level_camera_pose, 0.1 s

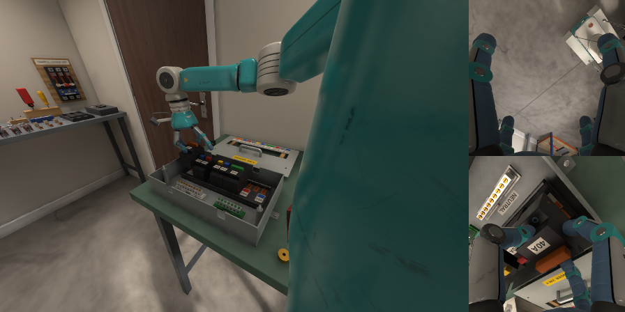R -153 247 490, 10 99 -4, 50 -1 87, 40, tips 0 -25 122, 32 0 122, 0 29 122, -92 0 111. L -470 -80 -70, 0 100 0, 50 0 87, 126, tips 0 73 123, 73 0 123, 0 -73 123, -73 0 123. Base. Head -60 30. Camera 367, 0 50 87, 100 0 0
R462562372510599496550499587040t500500500i500500500m500500500r500500500 L382480232500600500550500587126t500500500i500500500m500500500r500500500 B500500500 E500500

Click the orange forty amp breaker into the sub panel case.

R462566372510599496550499587026t500538471m500450451 L383480232
